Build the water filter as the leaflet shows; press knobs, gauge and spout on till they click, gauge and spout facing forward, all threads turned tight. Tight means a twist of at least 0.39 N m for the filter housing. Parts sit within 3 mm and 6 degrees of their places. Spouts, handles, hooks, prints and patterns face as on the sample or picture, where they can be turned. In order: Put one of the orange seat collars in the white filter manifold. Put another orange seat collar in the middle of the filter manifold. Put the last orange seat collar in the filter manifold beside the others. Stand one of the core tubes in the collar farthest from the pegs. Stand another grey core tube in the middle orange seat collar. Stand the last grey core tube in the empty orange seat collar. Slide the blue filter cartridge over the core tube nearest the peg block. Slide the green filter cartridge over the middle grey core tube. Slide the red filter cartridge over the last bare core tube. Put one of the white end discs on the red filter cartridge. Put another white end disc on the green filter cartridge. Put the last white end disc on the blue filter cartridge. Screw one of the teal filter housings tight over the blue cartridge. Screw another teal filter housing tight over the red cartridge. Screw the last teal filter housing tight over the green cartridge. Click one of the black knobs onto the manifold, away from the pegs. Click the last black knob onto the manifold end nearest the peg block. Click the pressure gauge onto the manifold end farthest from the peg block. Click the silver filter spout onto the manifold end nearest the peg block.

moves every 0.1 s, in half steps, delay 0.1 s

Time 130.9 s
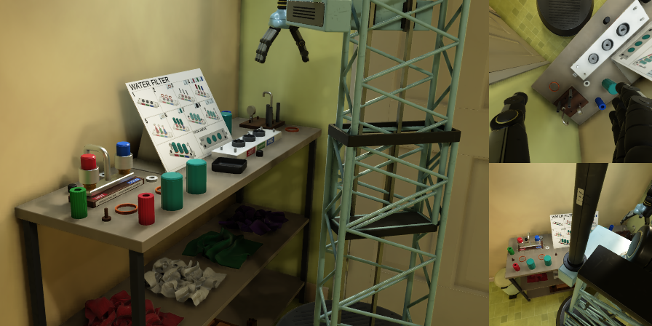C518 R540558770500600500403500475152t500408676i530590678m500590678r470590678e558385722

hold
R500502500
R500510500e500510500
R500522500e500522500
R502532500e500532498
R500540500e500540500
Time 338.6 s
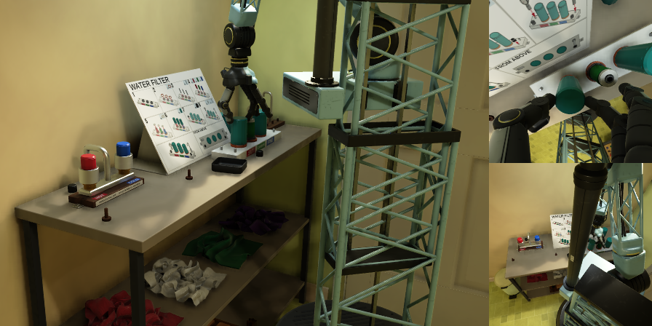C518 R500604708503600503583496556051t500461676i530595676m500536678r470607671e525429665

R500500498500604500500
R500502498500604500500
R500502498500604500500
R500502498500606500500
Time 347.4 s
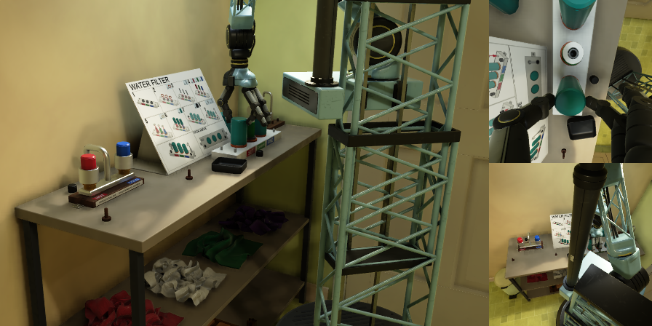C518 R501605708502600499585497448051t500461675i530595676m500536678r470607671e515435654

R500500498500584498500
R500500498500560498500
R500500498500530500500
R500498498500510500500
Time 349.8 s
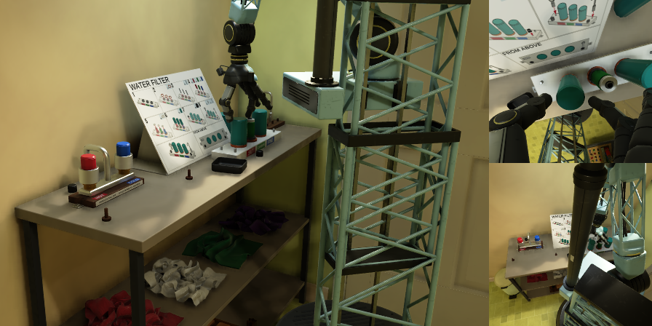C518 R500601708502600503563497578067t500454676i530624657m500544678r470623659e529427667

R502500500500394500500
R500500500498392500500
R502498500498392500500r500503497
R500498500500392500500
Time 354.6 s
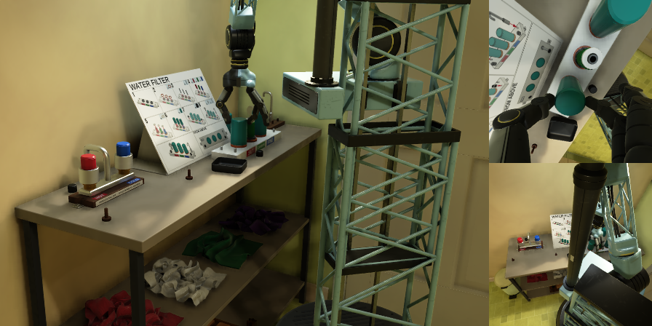C518 R501605708503600500599497485052t500461675i530594677m500536678r470595676e517434657

R502500500500606500500
R502500500500602500500e471524456
R504500502500460500500
hold
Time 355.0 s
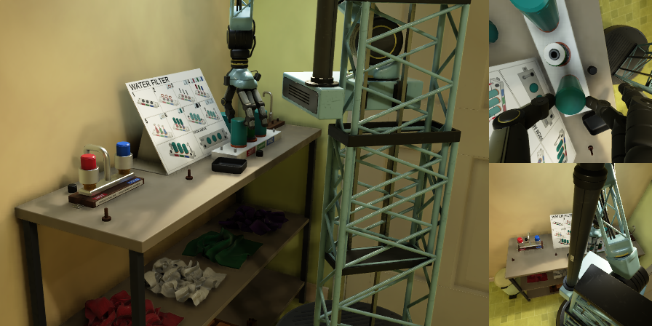C518 R500605708502600498561497421051t500461675i530594677m500535677r470595676e511438648

hold
hold
hold
R502500500500510500500t500524494i500502499m500466489r500501500
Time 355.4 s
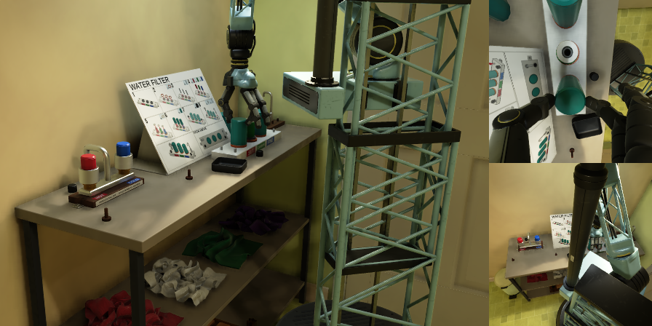C518 R500605708502600499585497447051t500461675i530594677m500535677r470595676e514436652

R500500500500520500500t500529491i500501499m500459484
R500500500500524500500t500530491m500458484
R500500500500526500500r500499500
R502500500500524500500
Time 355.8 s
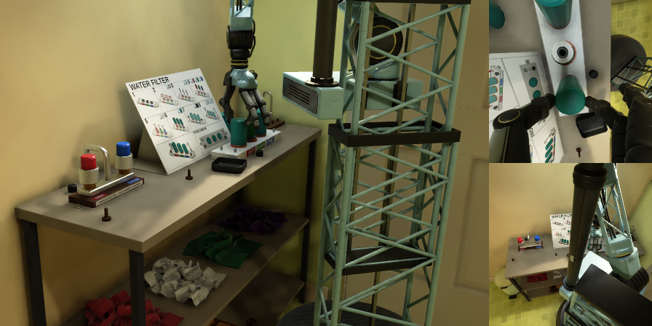C518 R500605708502600498578497437050t500461675i530595676m500535677r470596676e513437651

R502500500500518500500
hold
hold
R502500500500506500500t500523494i500499500m500467490
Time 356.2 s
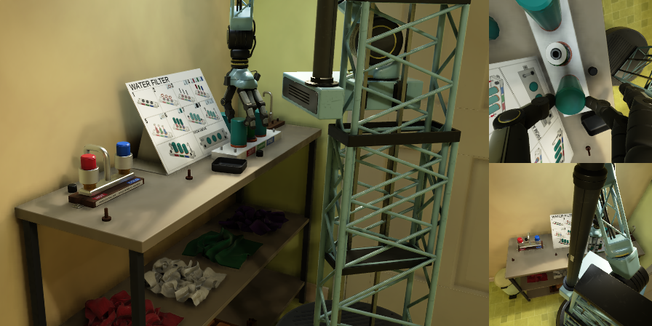C518 R500605708502600498571497429050t500461675i530595676m500535677r470595676e512437650

R502500500500508500500t500508499i500499500m500488498
R502498500500508500500t500499500i500501500m500500501
R502500500500508500500i500501500m500501500
hold
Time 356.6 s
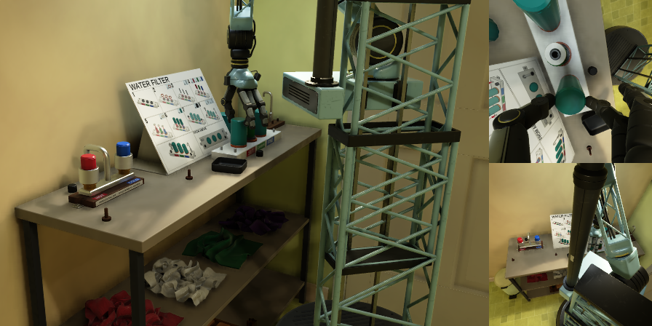C518 R500605708502600498569497428053t500460676i530595676m500536678r470595676e512437649

R500500500t500500499m500500499
Rt500498500m500502500
Rm500502500
R500498500t500498500
R500488500t500495500i500509495m500505500r500510495
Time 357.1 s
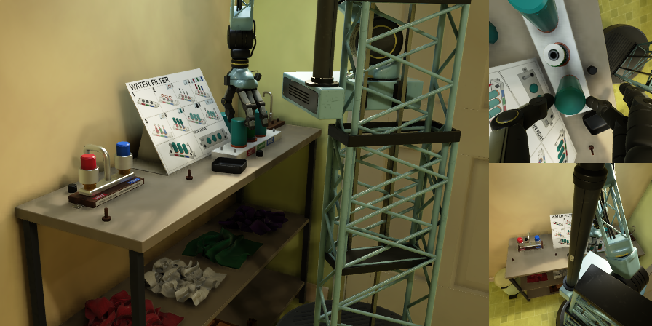C518 R500605708502600498567497426057t500458676i530596676m500538678r470595676e512437649

R500472502t500492500i500517491m500509500r500517491
R502444520t500490500i500517490m500511500r500517490
R501426546i500516490m500509500r500516489
R498440586500496500500i500513490r500513490
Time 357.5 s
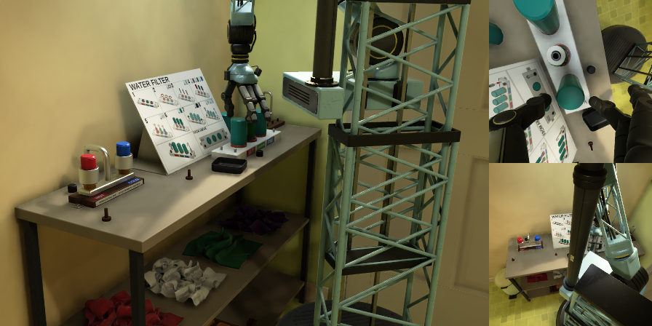C518 R500599710502600498567497426072t500451676i530610668m500546678r470609669e515434647

R495470618500488500500i500510492
R493496630500476500500r500506495e466536573
R492508624500462500500i500505496r500504497
R491516612502448500500i500505496
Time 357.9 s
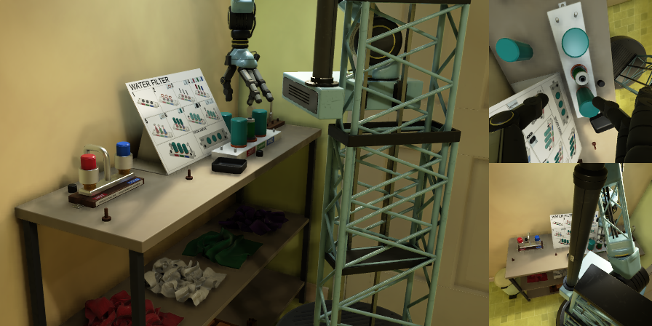C518 R500591732502600498574497433081t500447676i530621660m500551678r470622659e515436656

R486522605502438502500i500503497
R481526592500430502500
R477526580500426502500
R474528566502426502500i500503497
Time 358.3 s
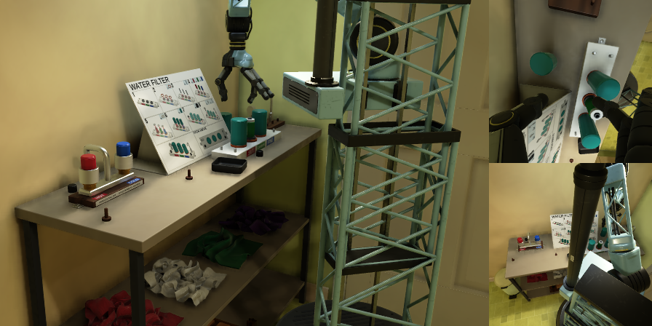C518 R497595754503600498596497471081t500447676i530623659m500551678r470625657e511443676

R471530557502426502500
R471530545502432502500
R470526535502440502500
R473522523504452502500
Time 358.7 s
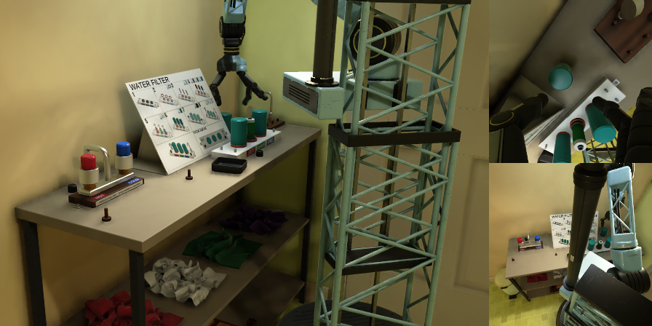C518 R492601766503600499598497519081t500447676i530622659m500551678r470625657e512449689

R480518514504462502500
R485512508502474502500
R491506505502482500500
R496504504502490500500
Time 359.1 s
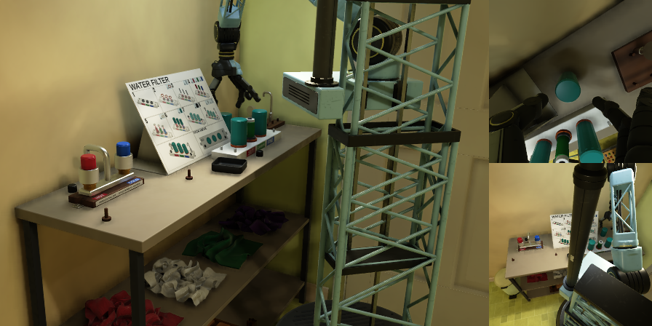C518 R487606771502600501585497552081t500447676i530622659m500551678r470625657e512452695

hold
hold
R500500500
hold
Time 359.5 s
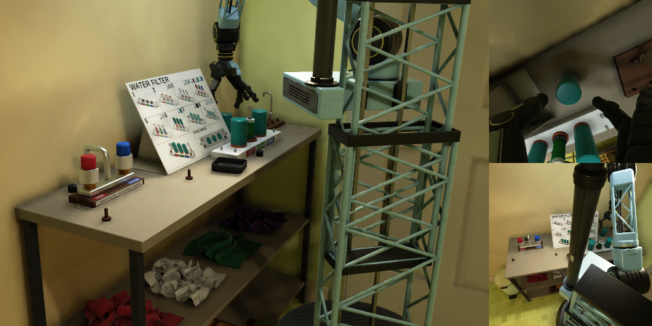C518 R486607771502600502583497556081t500447676i530622659m500551678r470625657e512452695

hold
R500504500t500502500i500503498m500498500
R498510500500498500500t500505500m500495500
R498518500
R498522498t500505500m500495500
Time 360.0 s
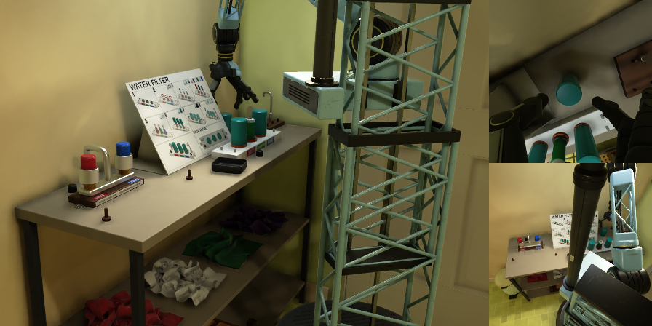C518 R486608771502600502582497557078t500448676i530624658m500550678r470625657e512453696

R498522498t500505500m500495500
R500520500t500505500m500495500
R502518502t500505500m500495500
R502516500t500505500m500495500
